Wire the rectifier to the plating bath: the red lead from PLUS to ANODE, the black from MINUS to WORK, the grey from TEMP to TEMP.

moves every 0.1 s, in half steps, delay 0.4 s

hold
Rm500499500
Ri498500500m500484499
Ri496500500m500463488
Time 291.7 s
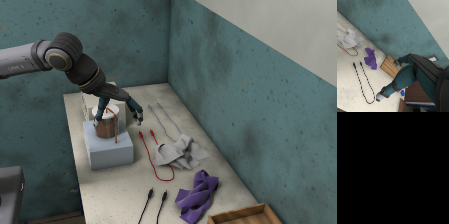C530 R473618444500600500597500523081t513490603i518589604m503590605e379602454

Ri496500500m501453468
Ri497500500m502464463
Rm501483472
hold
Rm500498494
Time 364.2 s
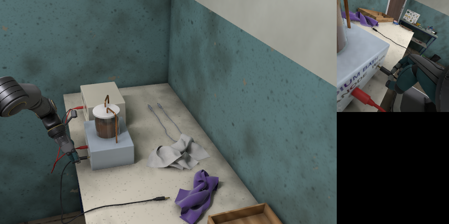C530 R427704515537592513535500406001t514529591i515547592m506537557e397617469

hold
hold
hold
hold
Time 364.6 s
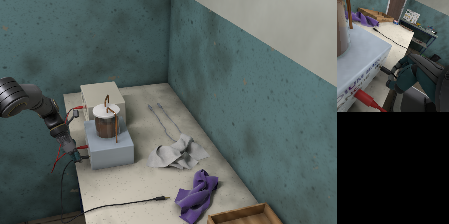C530 R428705515537592513535500406000t513529590i516546592m506537555e397618469

hold
R510500502
R514500503t504510495i502491495m500501499
R517500504
R519498505
hold
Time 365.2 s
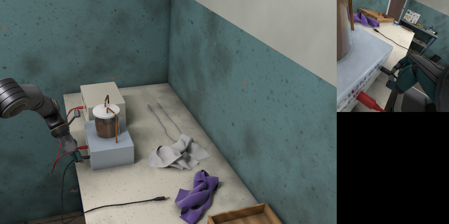C530 R430704516537592513535500406000t513529590i516546592m506537554e397618469

hold
hold
R509498501
R504498498
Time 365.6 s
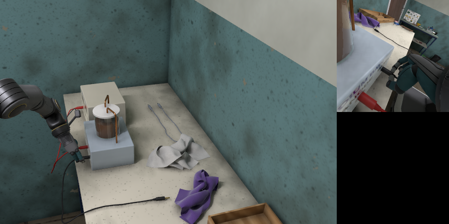C530 R430705516536592513535500406000t512529590i517547592m506538553e397619469

R501498497
R499498498t505507497i501491495
R499498498t501503499i500497499
Rt499500500i499500500
Rt498499499i497501499
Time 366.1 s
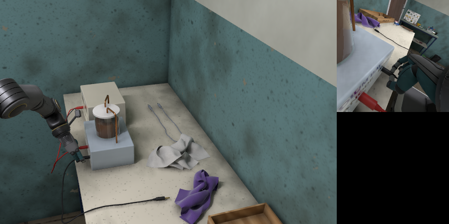C530 R430705516537592513535500406000t512529590i517547592m506538553e397618469

R502500499t499498499i499502499
Rt500497500i500503500
Rt500494500i500508499m500500501
Rt501492501i498510499m500499505
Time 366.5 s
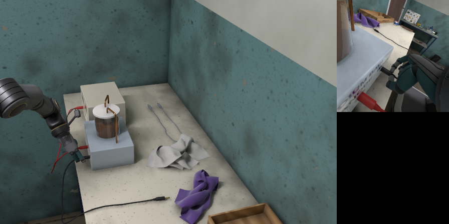C530 R430704516537592513535500406001t512529591i518547593m506538553e397618469

Rt502495500i498507499
Ri498503500m500500505
Rm500500505
Rt501500500i499500500
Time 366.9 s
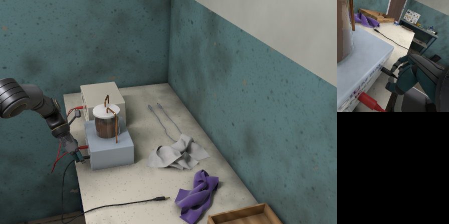C530 R430705516537592513535500406007t512525590i517551592m506538553e397618469

R501496497m499499503
R497482497
R493464494m500500501
R498434486502500499500
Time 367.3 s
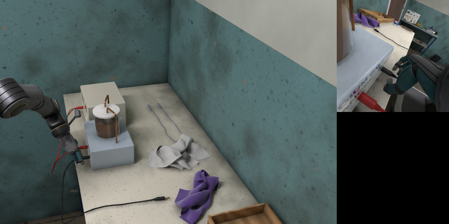C530 R430705516537592513535500406015t514521590i515558592m506537560e397618469

R511410474501502497500
R539400459502504495500e510432448
R565408448501506493500
R592426439503506492500
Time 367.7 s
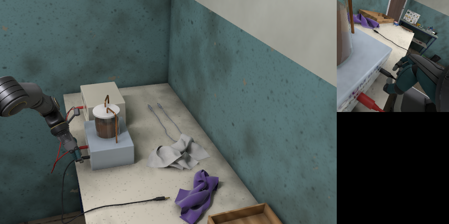C530 R430703516537592513535500406014t514521590i514558592m505536562e397617468

R605442436502506490500
R612460431504508490500
R616474429502508490500
R618488426502508490500
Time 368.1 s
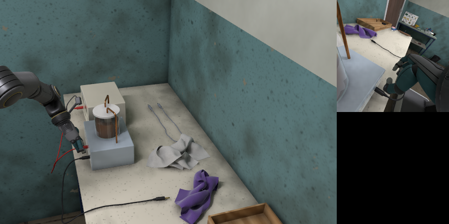C530 R436687510539591514533500406014t514521590i514558592m506537562e399606461

R618498426502506490500
R618512426504506490500
R615524427504506490500
R612540431503506488500
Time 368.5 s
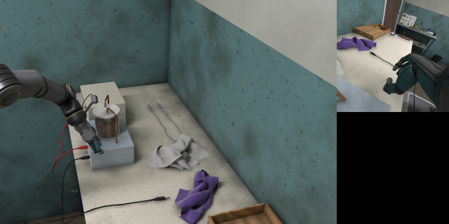C530 R453680499545588514529500404014t514521590i514558592m506537562e401601453

R606554433502506488500
R602566437502506490500
R594574440502506490500
R581574450502506490500
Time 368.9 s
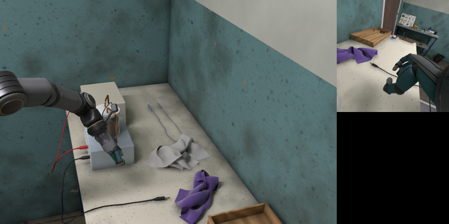C530 R472682488550586514526501403014t514521590i514558592m506537562e406603448

R563568460503504492500
R541556474
R522542486
R508526494
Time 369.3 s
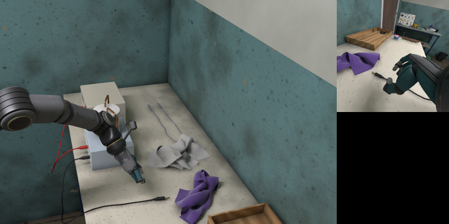C530 R489693478554583513522500403014t514521590i514558592m506537562e411613446

hold
hold
hold
hold
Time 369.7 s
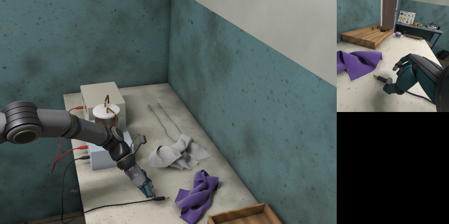C530 R496701474557581513521501402014t514521590i514558592m506537562e414623446

R508506503500502500500i500499500
R515516505t500503499i500497499m500500499
R523526508t500502500i500498500m499500500
R525534509497502499500t500502500i500498500
R522536506t501505499i501495498m500500498
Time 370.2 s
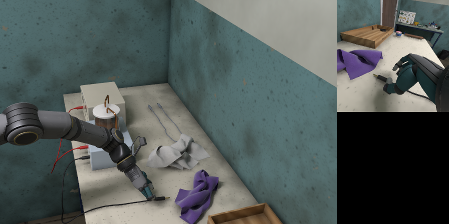C530 R496703473557581513521501402014t514521590i514558592m506537562e414624446

R515536505t500499500i500499500m501500500
R509528501t500503499i500496499m500500499
R504522498t500499501i500502501m500500502
R502514499m500500501
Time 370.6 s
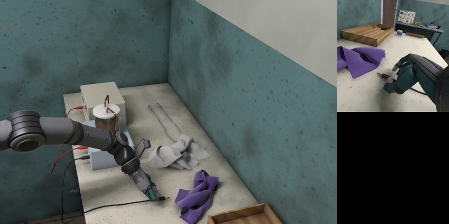C530 R499706475557581512520500402011t514523590i514556591m505537562e414631449

hold
Rm500500501
Rt500502500i500498500
Rt500504500i500496500
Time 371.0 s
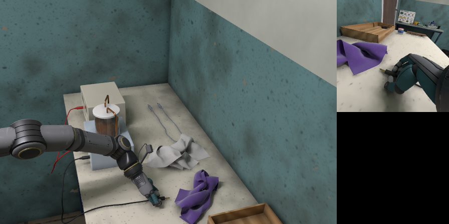C530 R501711475557581511519499402007t514525590i515553591m505536561e413639451

Ri500495500
Ri500495500
Ri500501500
Rt500501500i500501500
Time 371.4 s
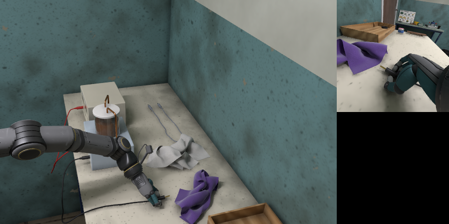C530 R501712475558581511519499402009t515525590i515555591m505536562e413639451

Rt499498500i500498500
Rt500502498i501494498m500500499
Rt501506497i502490496m500500497
Rt501507497
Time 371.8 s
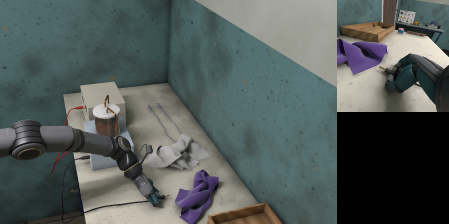C530 R501712475558581511519499402003t515528590i515552591m505536562e413639451

Rt500508497i501492496m500500497
Rt500508497m500500497
hold
Rm500500497
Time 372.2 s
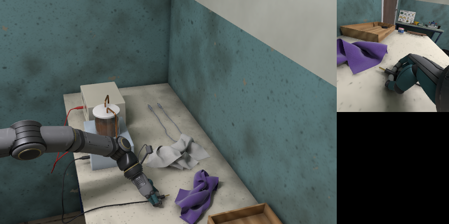C530 R501712475557581511520499402002t515528589i516549591m505536560e413639451

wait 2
R501488497m500501498
R499474498
R491456499t500506498i501494498
R477444503t501503499i501496499m500501499
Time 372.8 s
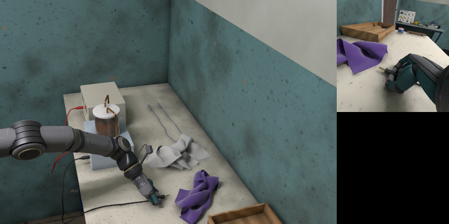C530 R501712475558581511519499402001t515529589i515548591m505536555e413639451

R449438508501498502500i501497499
R423434513
R399436517501496502500i500495498
R382442520t500505498i500494497
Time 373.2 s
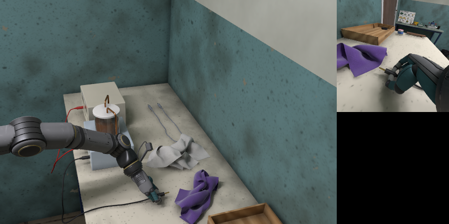C530 R500708475558581511519499402001t514529590i515548591m505537553e413636451

R377448522499498503500t500506498i501494497
R372454522500498504500t500507497i501493496
R373456523t501508497i502492496
R372458522499498503500t501508496
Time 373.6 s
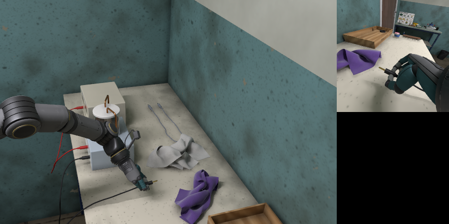C530 R490699477557581512521500402002t515528590i516548592m505538553e413620448

R371458524499498503500t502509496i502491495e462442499
R371458524499496503500
R373458523
R377460522499498503500
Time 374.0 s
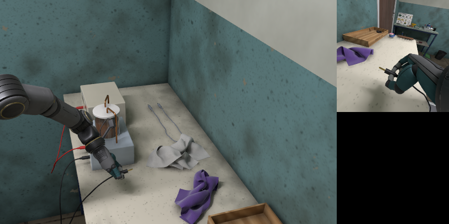C530 R468690481556582513523500403002t515529590i516548592m505538553e407605446

R389464521499498503500
R408470518
R431478512499498503500
R454486509
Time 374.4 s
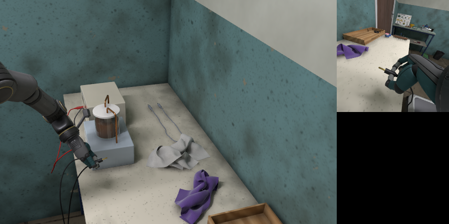C530 R448684485555582514525500403001t515529590i517548592m505538553e401596446

R474492505t501507497i500492496
Rt501504499i500495498
Rt501503499i500496498
hold
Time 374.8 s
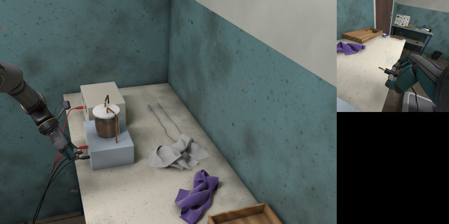C530 R433679488555583515526500403001t515529590i517548592m505538553e395590447

Rm500500501
hold
B500503500
B501510500
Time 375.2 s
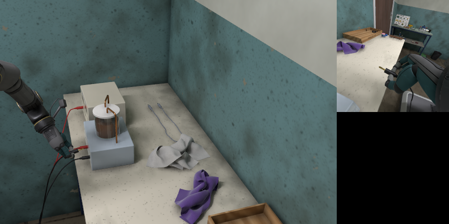C530 R431678489554583514526500403002t515528590i516548592m505538553e394590448

B502522500
B504534500
B505545500
B507554499
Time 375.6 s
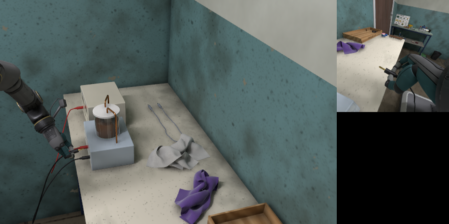C530 R431678489554583515526500403002t515528590i516548592m505538553e394590448

B507561499
B508566499
B508569500
B508570500
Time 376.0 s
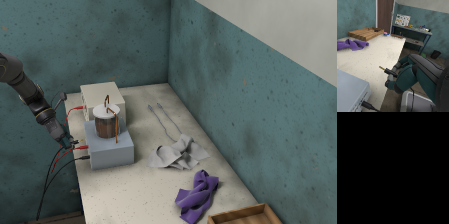C530 R428678503554583515526500403002t515528590i516548592m505538553e391590460

B507569500
B507565499
B507559499
B506551499
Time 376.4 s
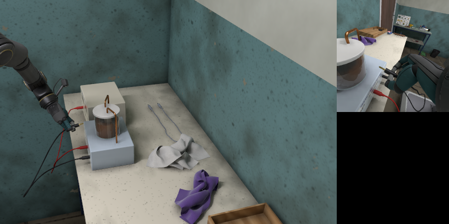C530 R422679530554583514526500403002t515528590i516548592m505538553e386590486

B505542500
B504531500
B502519500
hold
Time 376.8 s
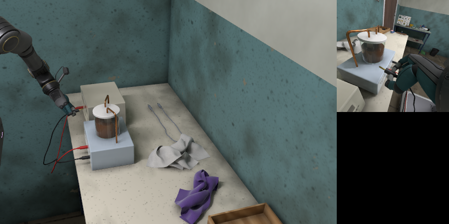C530 R417679556554583514525500403002t515528590i516548592m505538553e381590512

hold
hold
hold
hold
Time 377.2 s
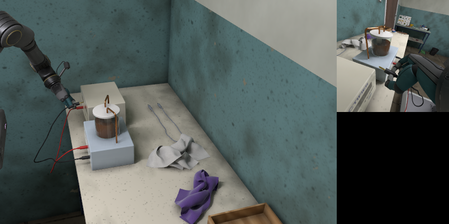C530 R415679567554583514525500403002t515528590i516548592m505538553e378590525

hold
hold
R495512509500498500500
R485526521501496502500
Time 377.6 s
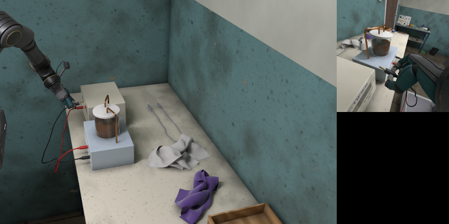C530 R415679566554583514525500403002t515528590i516548592m505538553e378590526

R470552543499494503500
R459572561500492504500
R451588575500490504500
R449594578500488504500
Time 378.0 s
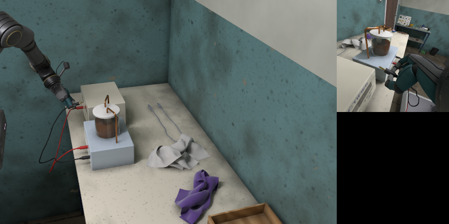C530 R415679566554583514526500403002t515528590i516548592m505538553e378590526

R453586574500490504500t500505498i500495497
R464576563500492504500t501506498i501494497
R481558543t500507497i501493496m500500499
R498540525501496502500t501508497i502492496
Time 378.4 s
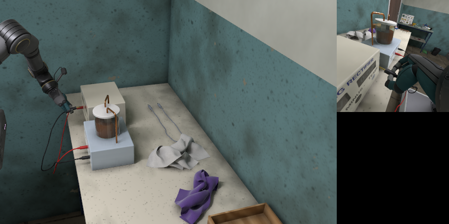C530 R409689575552584516529500404002t515528590i516548592m505538553e380598534

R507522510t501507497i502493496
Rt501504499i501496498
hold
hold
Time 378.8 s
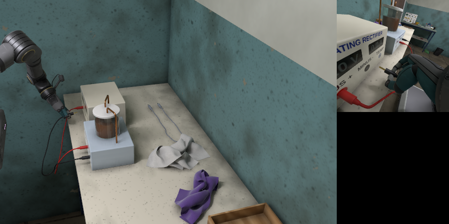C530 R403703586549585517533500406002t515529590i515548592m505538553e379610545

Rm500500501
hold
hold
hold
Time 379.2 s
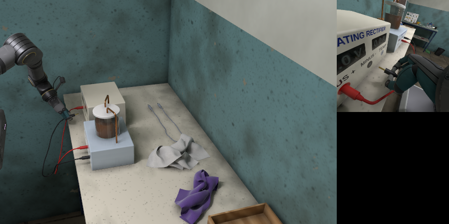C530 R403705587549585518534500406002t515528590i516548592m505538553e379613546

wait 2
R504500498498502505500
R507500501498504510500
R513500505494506518500
R518500507494508522500
R523498508492510523500
R520500507495508519500
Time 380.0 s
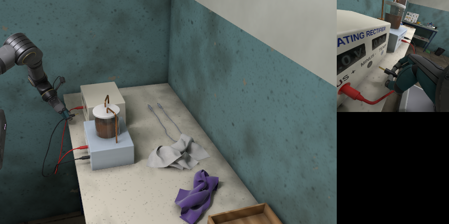C530 R403705587549585518534500406002t515528591i516548592m505538553e379613546

R518498507495506515500
R518498506
R518498506
R517500504
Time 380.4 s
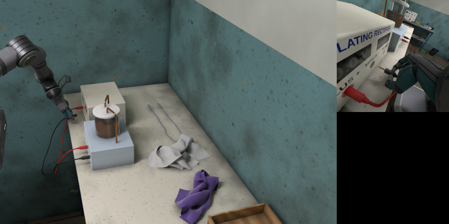C530 R406705588540591513530500405002t515528591i516548592m505538553e381615546

R517500504
R514500503
R512498502
hold
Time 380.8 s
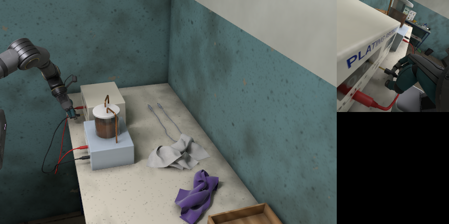C530 R408705590535593510528500404002t515528591i516548592m505538553e382617546

hold
Rt501506498i500495498
Rt501507497i500494497
Ri501493497m500500499
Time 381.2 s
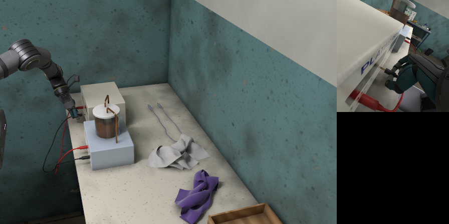C530 R410705590534593510528500404002t515528591i516548592m505538553e382618546

R504500498501500497500t502509496i502492496
R507500501502500495500t502509495i502491495
R510500502501500493500
R512500503503500492500
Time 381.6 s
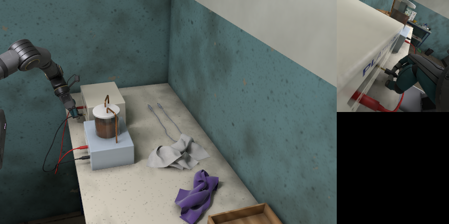C530 R411705590535593510528500404002t515529590i515548592m505538553e382618546

Rt501504499i500495498
Rt500500501i500499500
R501498497t500499500i500501500
Rt500498500i501502500
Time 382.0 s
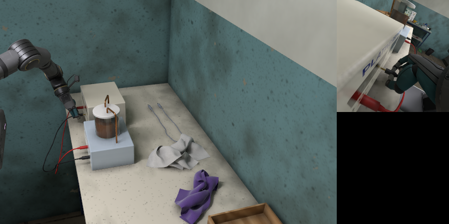C530 R411705591537592511528500404001t515530590i516548592m505538553e382618546

R497498497t500498499i500502499
R491498493t500497500i500502499
R483498492t500497500i500503500
R478496490i499503500m500499503
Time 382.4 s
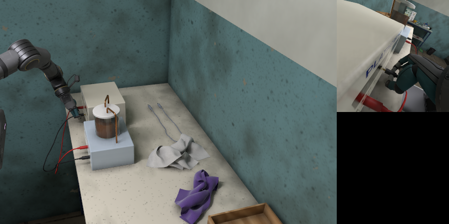C530 R412705591539591512528501404003t514528590i516549593m505538553e382618546

R481496491t500499500m500499506
Rm500498506
Rm500499506
Rm500500504
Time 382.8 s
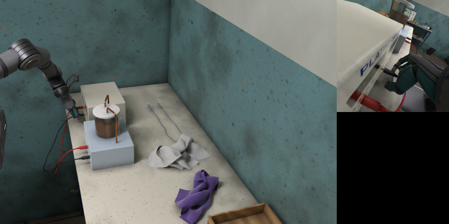C530 R411705591539591512528501404007t514525590i516552592m505538553e382617546

Rt500504501i500495500m500500503
hold
Rt500504500i500495500m500500501
Ri501495500
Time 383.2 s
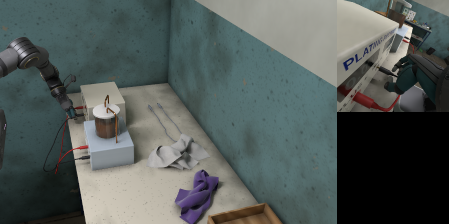C530 R408705590539591512528501404008t514524590i515554592m505536558e382616546

Rt500502500i501495500
Rt500502500i501495500
Rt500503500i500499499
Rt500501499i500498498
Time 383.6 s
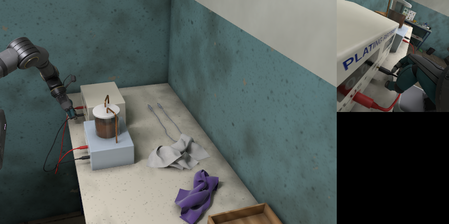C530 R408705590539591512528500404003t514527591i515550592m505536562e382616546

Rt501504497i501495496m500500498
Rt501507496i502491495m500500497
Rt501509496i502491495
R504500500t501508496i501491495m500500497
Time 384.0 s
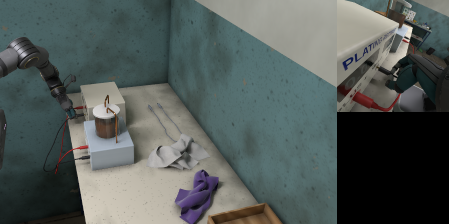C530 R408705590539591512528500404000t514529591i516546592m505536562e382616546

R510498502m500500497
R512498503i501492496
R517498504m500500497
R519498505t502509496i501491495
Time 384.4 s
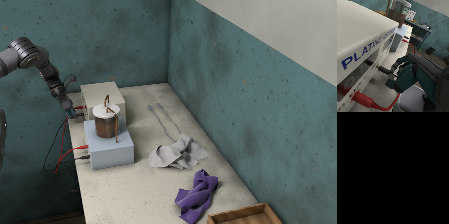C530 R408705589539591512528500404000t515530590i518545591m506536560e382616546

R523498508m500500497
R521498508
R518498506
hold
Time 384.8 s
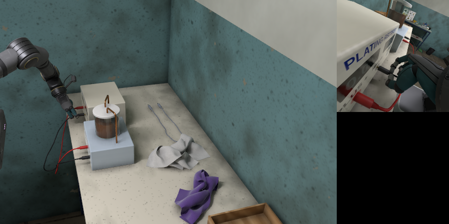C530 R408705589538592511528500404000t516530590i521544592m506536556e382617546

Rt502508496m500501499
hold
hold
R509498501
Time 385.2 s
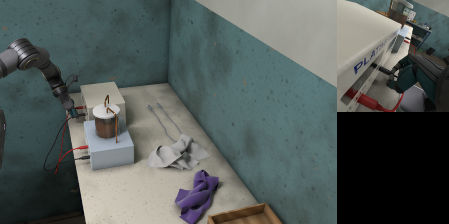C530 R410705590538592511528500404000t513531590i516545592m506536554e382617546

R504498498
R501498497
R498500496
Rt502504498i501496497m500500502
Rt501496500i499506499m500499506
Rt500490501i498513500m500500506
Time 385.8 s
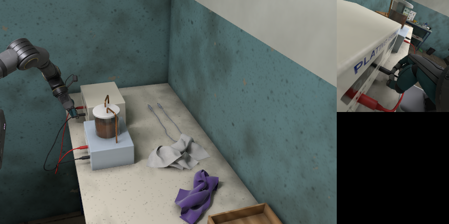C530 R410705590539591512528500404000t513531590i516545592m506537553e382617546

R499498498t500489502i498513500m500500504
hold
Rt500497500m500500504
Ri500501500
